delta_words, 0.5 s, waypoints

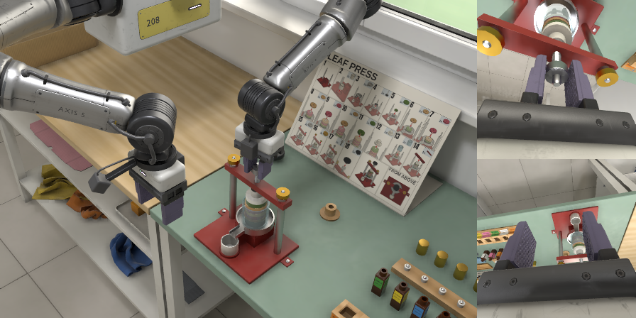R -125 668 700, 0 100 0, -68 0 73, 60. L 58 772 929, 0 100 0, 80 0 -59, 26. Base. Camera 994, 1 63 78, 100 -2 0

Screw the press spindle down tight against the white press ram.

R right 0 L right 1 ccw 58 open 15 B500500500
